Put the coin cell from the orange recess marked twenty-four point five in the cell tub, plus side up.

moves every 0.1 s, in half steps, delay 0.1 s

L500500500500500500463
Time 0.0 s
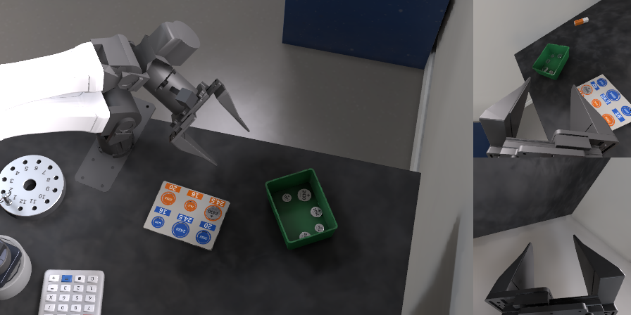C563 R437789264578554467563442552075 L500791402568556453428537441075

L498500498502506500500
L495502493504512499500
L490504486512528498500
L485504479519544495500
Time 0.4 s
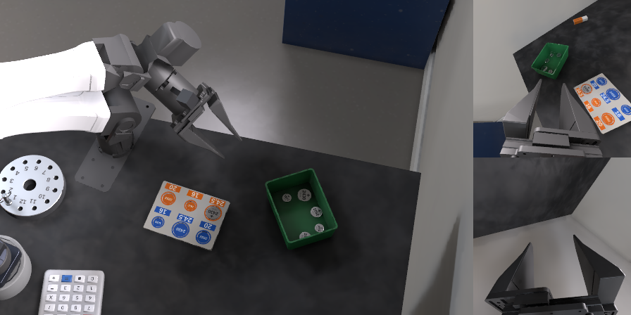C563 R437789264578554467563442552075 L500792402567557452427536442038

L482500473528564492500
L481500468536580488500
L477502466543592485500
L473506465548602479500
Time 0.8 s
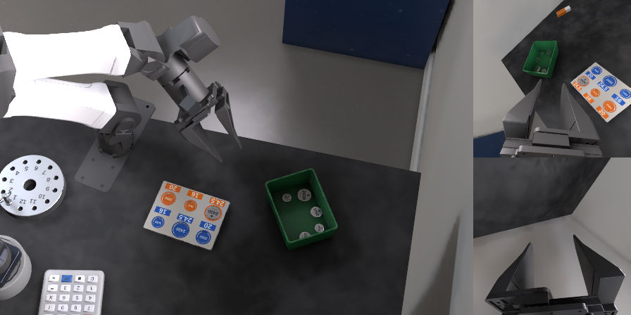C563 R437789264578554467563442552075 L499793399553564444415540466038

L473514469550604480500
L471520477554602478500
L471524481554602480500
L470526485556600481500
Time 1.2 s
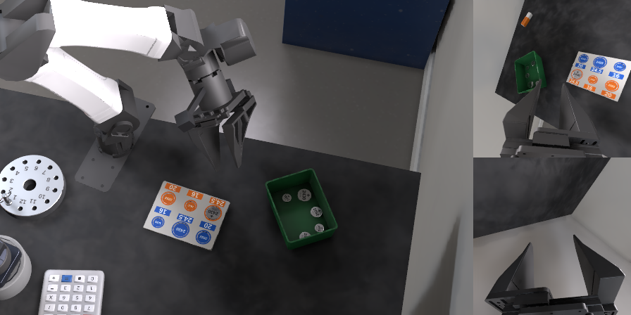C563 R437789264578554467563442552075 L497793393529572437414548516038

L471528489556598481500
L473530494556598481500
L474530498556596481500
L476532500556596481500
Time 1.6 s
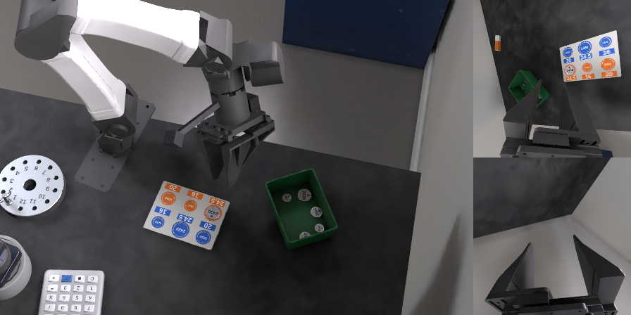C563 R437789264578554467563442552075 L494796389509584447437546563038

L477532502556596481500
L477534504556596481500
L481534505556596479500
L485536506554594478500
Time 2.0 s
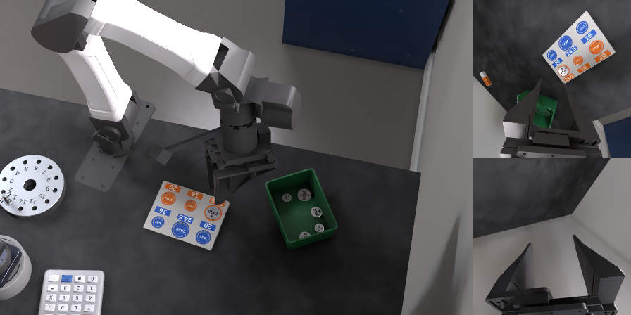C563 R437789264578554467563442552075 L490800386496595469483530594038

L491536507552588478500
L498538510546578479500
L502538512537562482500
L508536513529544484500
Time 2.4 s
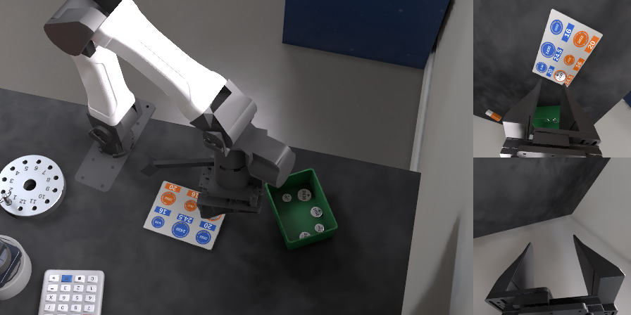C563 R437789264578554467563442552075 L487805384495599489520511597038

L512528512518528489500
hold
L509516508507510495500
hold
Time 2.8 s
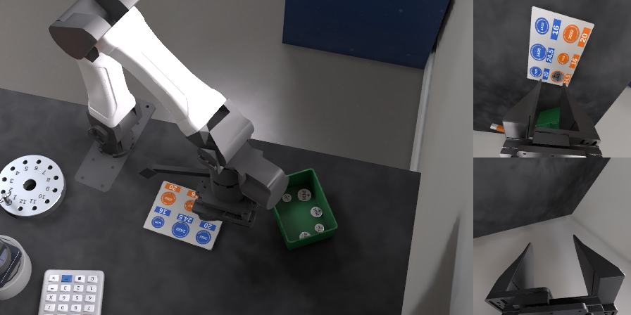C563 R437789264578554467563442552075 L488808385498600495527505596038

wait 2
L501512506
L510520512506500501500
L519530517510498502500
L521544520513496504500
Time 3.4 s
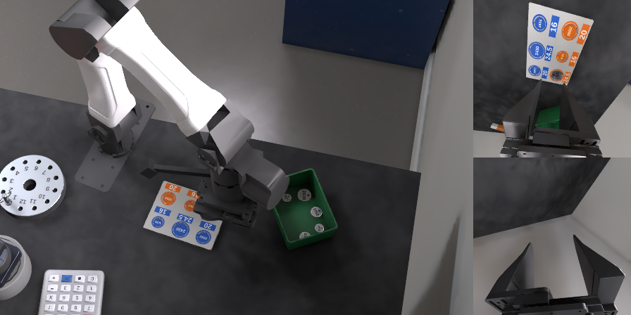C563 R437789264578554467563442552075 L489808386500600499534501594038

L517550521513498504500
L511544518512500504500
L506532513
L502522512
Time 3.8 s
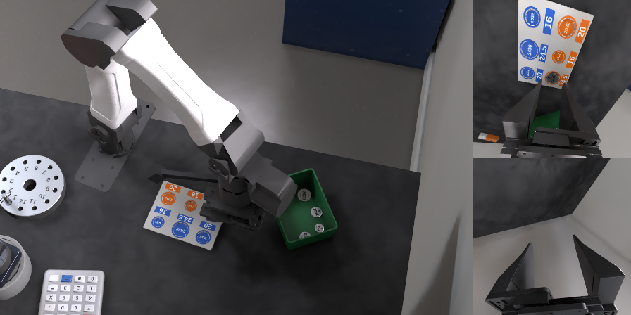C563 R437789264578554467563442552075 L490813387497600504532497595038

hold
hold
hold
hold
